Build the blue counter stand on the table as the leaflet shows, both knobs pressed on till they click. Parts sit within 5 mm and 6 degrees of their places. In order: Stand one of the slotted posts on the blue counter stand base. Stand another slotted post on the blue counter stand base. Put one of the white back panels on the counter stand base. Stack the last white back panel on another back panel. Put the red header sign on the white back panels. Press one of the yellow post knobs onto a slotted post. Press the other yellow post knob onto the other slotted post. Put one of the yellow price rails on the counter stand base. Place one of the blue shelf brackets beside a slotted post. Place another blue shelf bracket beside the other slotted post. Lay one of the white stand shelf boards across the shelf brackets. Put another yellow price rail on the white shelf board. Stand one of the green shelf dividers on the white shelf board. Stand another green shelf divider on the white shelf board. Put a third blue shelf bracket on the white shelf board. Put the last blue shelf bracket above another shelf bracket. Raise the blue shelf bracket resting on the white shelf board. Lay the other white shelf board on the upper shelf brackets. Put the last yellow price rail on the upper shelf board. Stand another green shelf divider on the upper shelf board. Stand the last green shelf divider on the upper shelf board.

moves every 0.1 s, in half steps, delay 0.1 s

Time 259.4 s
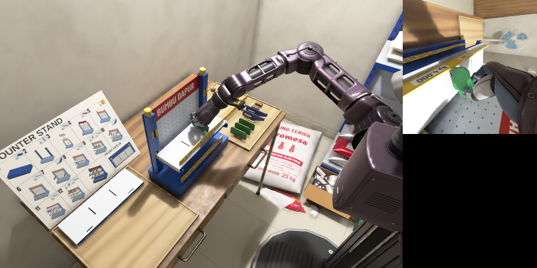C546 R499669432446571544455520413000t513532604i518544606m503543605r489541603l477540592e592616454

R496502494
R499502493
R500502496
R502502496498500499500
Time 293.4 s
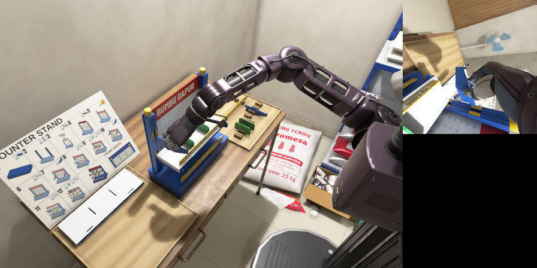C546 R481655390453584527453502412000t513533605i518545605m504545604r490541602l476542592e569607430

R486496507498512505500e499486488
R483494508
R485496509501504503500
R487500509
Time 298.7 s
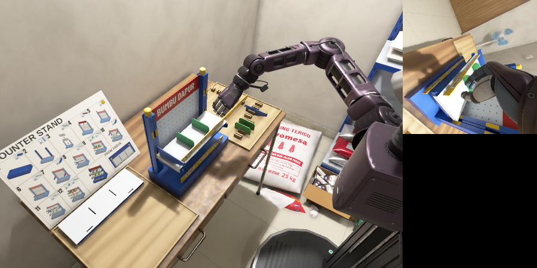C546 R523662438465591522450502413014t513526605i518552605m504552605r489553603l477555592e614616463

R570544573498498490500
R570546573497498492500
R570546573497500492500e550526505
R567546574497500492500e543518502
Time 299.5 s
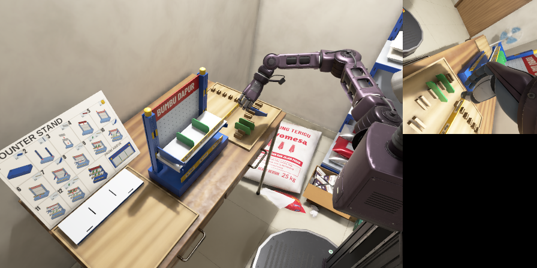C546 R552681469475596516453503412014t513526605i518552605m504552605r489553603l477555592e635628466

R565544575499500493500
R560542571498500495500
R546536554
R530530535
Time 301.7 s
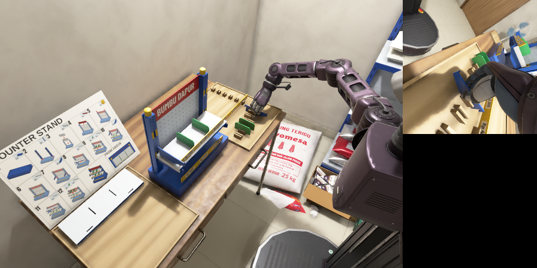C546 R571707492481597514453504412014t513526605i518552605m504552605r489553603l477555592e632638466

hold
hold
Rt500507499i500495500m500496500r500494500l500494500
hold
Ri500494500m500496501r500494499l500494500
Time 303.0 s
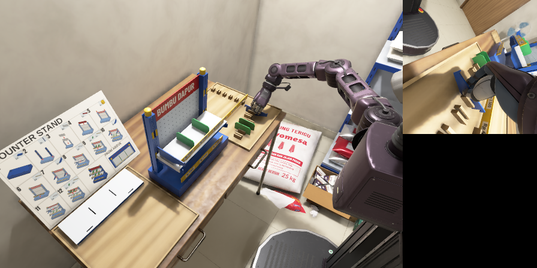C546 R571708492481597514453504412000t513532604i518545606m504545605r489540602l477541592e631638466

Rt500506499i499494498
hold
R501498498t500509498i499494498
R501492498t501510497
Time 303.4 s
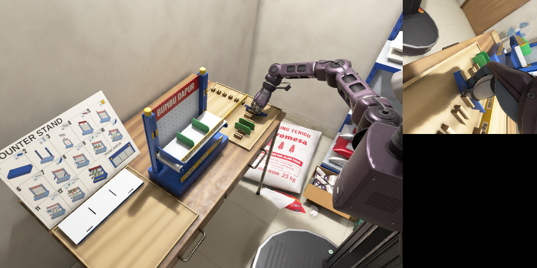C546 R571708492481597514453504412000t513532605i518544606m504544605r489540602l477541592e631638466

R501484498i500493498
R499472497i500492497m500499499
R498464495
R492464490
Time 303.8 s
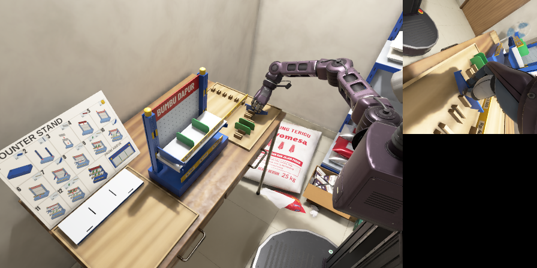C546 R571705492481597514453504412000t513533605i518545606m504544605r489541602l477541592e632637466

R482466481
R467458466502500501500
R453448453e499476502
R445440442501500503500e492474499
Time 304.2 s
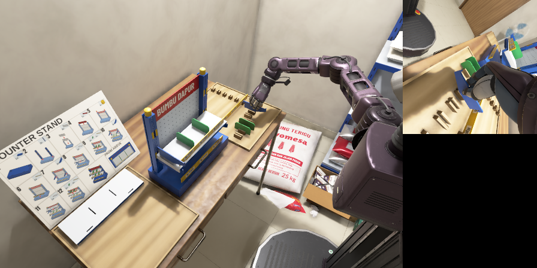C546 R566697487481597515453504412000t513532605i518545606m504544604r489541602l477541592e634634466

R439436435e485474500
R437436434501498503500e478478501
R439434435e474474499
R440434433500498504500
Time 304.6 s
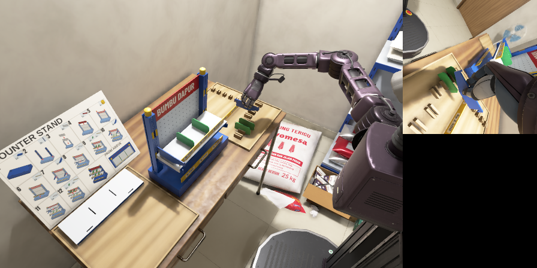C546 R554684475479597515454504411000t513532605i518545606m504544604r489541602l477541592e632629466

R441436432
R443436432500498504500
R443434432
R443434432500498504500
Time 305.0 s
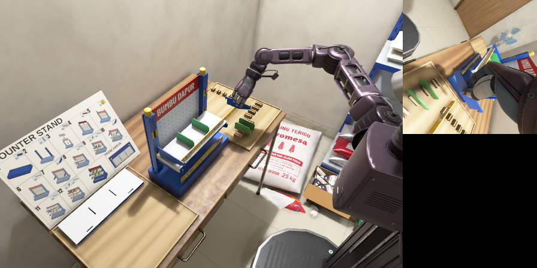C546 R542671461477596516455504411000t513532605i518545606m504544604r489541602l477541592e625624465

R445434433e455464488
R447438437501500503500e454462486
R451444443501500503500e455464484
R462458459
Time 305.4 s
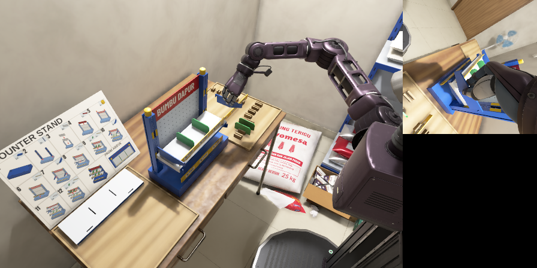C546 R530658448476596516455503411000t513532605i518545606m504544604r489541602l477541592e616616463

R474474475
R483488490
R488498501t499509497m500500501r501497498
R492502503
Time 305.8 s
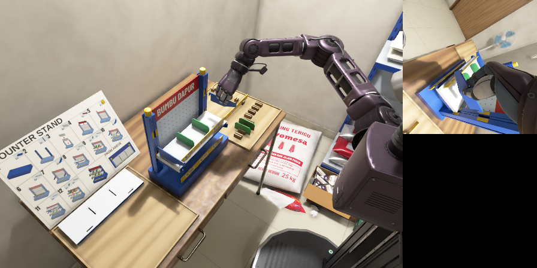C546 R525654444475596516455503411000t513532605i518545606m504544604r489541602l477541592e610613461

R494502504
R497500501502500501500
Rm500499499r500499499
hold
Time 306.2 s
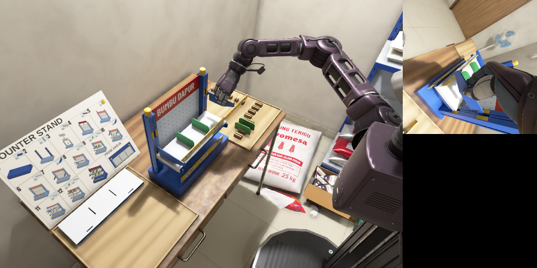C546 R523654445475595516455503411000t513532605i518545606m504544605r490540602l477541592e608613461

hold
R496498498
R493500501500498500500
R489500504
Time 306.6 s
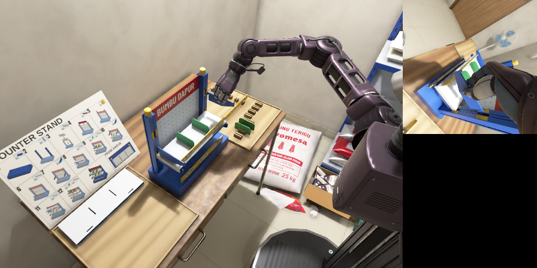C546 R523654446475595516455503411000t513532605i518545606m504544605r489541602l477541592e608613461

R486498507
R485498509
R485498509
R491500505
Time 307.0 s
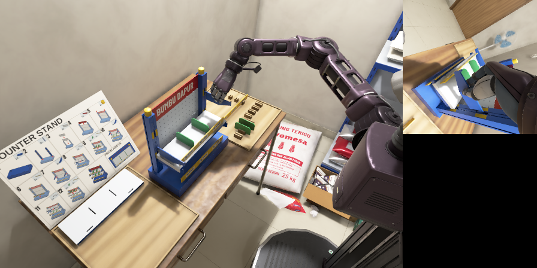C546 R521654447475595516456503410000t513533605i518545606m504544605r489541602l477541592e605614460

R496504500502500501500
R500508500
R501514498
R501516498
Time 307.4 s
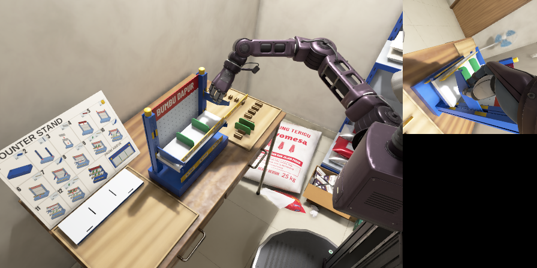C546 R519655448474595516456504410000t513533605i518545606m504544604r489541602l477541592e604615459

R502516496
hold
hold
hold
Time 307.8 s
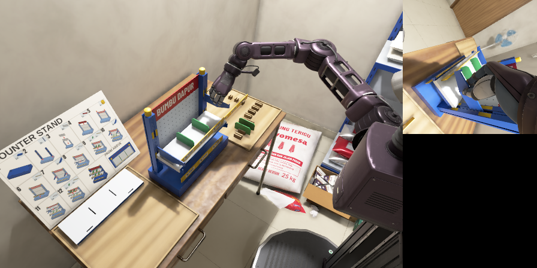C546 R520658448474595516456503410000t513533605i518545606m504544604r489541601l477541592e604616460

hold
Rt500505498i499496499r500499500
R498500499t500499500i500499500r500499500
Rt500498500i500502500m500502500r500502500l500502500
Rt500496500i500504499m500505500r500504499l500504500
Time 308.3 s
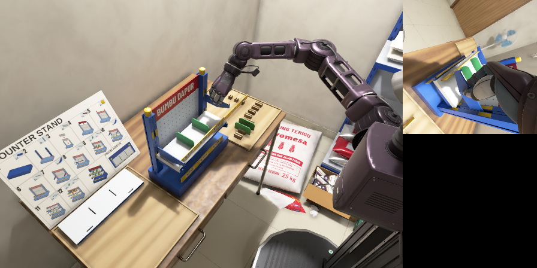C546 R519658448474595516456504410001t513531605i518545606m504544604r489541602l477541592e604616460

R501498498t500493500i500510500m500508501r500512501l500514501
Rt499494500i500512500r500511501l500511500
Rt499497500i500505500
Ri500500499m500502500l500504499
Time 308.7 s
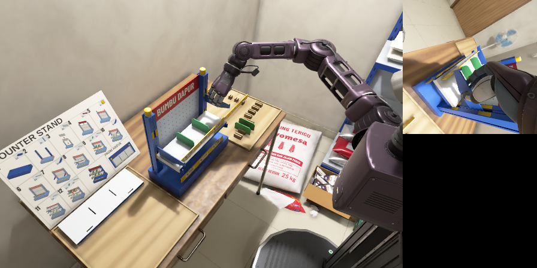C546 R519658448474595516456504410015t513525605i518555606m504551605r489551602l477552593e604616460

Rt500499500i500499499m500503500r500503500l500504499
R501494498
R501488498l500502500
R500474496e500484496
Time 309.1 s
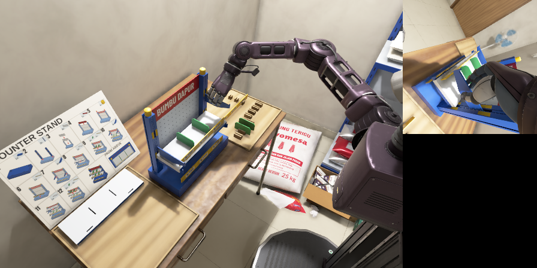C546 R519658448474595516456504410017t513524605i518554605m504554605r489555602l477556591e604616460

R499462493e496478494
R493462486
R485468476
R466474454
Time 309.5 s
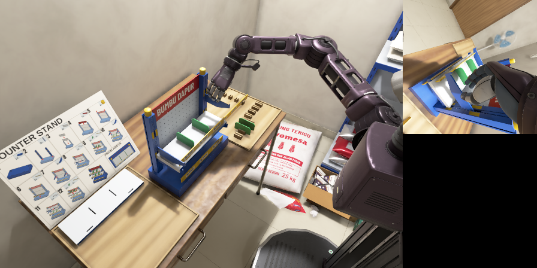C546 R518651447474595516456504410018t513524605i518554605m504554605r489555602l477557592e603612459

R452474432498500499500
R442486415499500497500e442480463
R441502407e437484459
R443520408e437494459
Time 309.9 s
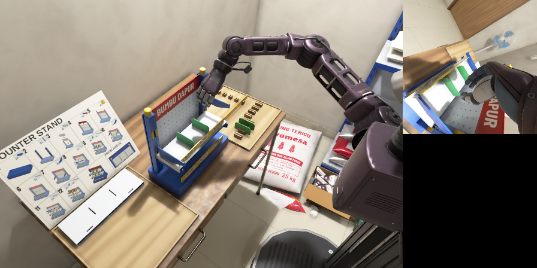C546 R510647435475596516456503410018t513524605i518554605m504554605r489555602l477557592e594609453

R443530408500502500500e438502457
R442536410499502497500e438510452
R443538408e434514446
R442534410e435516440
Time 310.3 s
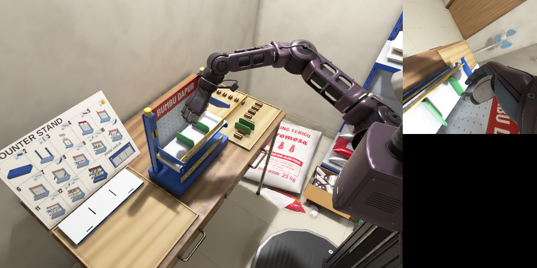C546 R496654415477596516455504411018t513524605i518554605m504554605r489555602l477557592e581609444

R441528412500500500500e436520434
R442520415e436522427
R446514421e444518424
R459508440500500500500
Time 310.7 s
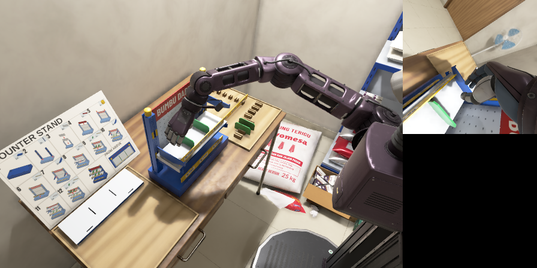C546 R486659400478596516455504411018t513524605i518554605m504554605r489555602l477557592e568613430

R472504459
R487506481
R496510494
R500510500
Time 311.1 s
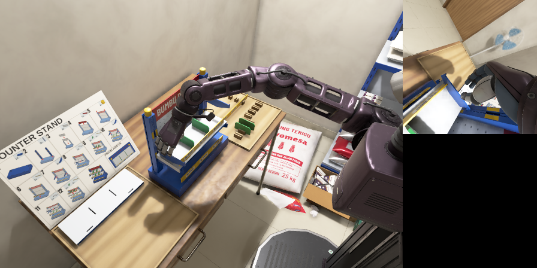C546 R479661391479596515455504411018t513524605i518554605m504554605r489555602l477557592e561615420

R503508499
hold
hold
hold
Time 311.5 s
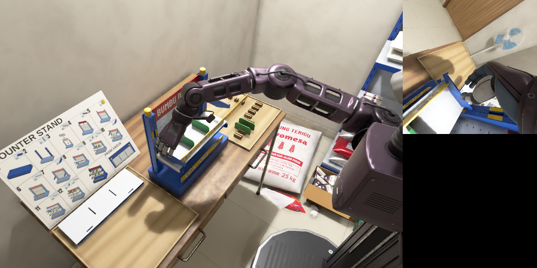C546 R479663391478596515455504411018t513524605i518554605m504554605r489555602l477557592e561616420

R501512498t500501500
R503524499
R503532499
R502530501
R501526498
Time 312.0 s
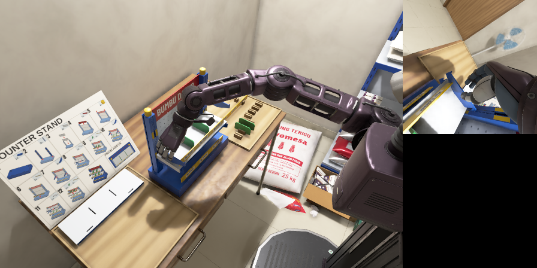C546 R479667391478596515455504411017t513525605i518554605m504554605r489555602l477557592e561619421

R502520496
R502514496
R501510498
hold
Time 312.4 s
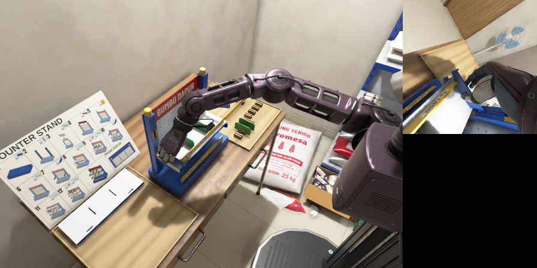C546 R480671391478596515455504411017t513525605i518554605m504554605r489555602l477557592e561621422

hold
hold
Rt500506500i500495500m500495500r500494500l500495500
hold
Rt500506500i500494500m500495500r500494500l500495500
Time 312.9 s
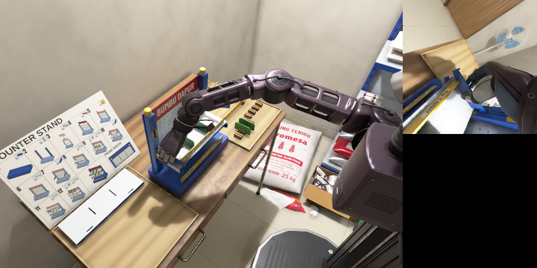C546 R479672391478596515455504411015t513526605i518554605m504553605r489554602l477556592e561622422

Rt500506500i500494500m500495500r500494500l500495500
Rt500505500i500494500m500495500r500494500l500495500
Rt500506500i500494500m500495500r500494500l500495500
Rt500503499i499497499m500499500r500494500l501493500
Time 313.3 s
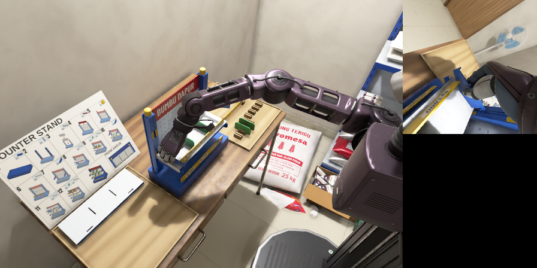C546 R479672391478596515455504411001t513533605i518547606m504547606r489546603l476549592e561622422

Rt500508497i499496498m500500499
Ri499496498m500500499r501498499
Rt501509497i500498498
Ri500498499
